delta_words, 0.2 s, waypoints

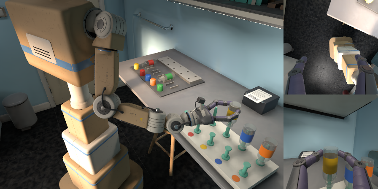R 334 491 597, 98 -17 14, 14 -1 -99, 35, tips 0 -27 146, 0 25 146. L -366 471 1233, 0 100 0, 80 0 -60, 126, tips 0 75 146, 0 -74 147. Base. Camera 671, -2 57 82, 100 4 0

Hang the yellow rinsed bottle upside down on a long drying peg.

R down 52 tipaway 0 close 14t500511497i500482495 L right 0 tipaway 0 B500501500
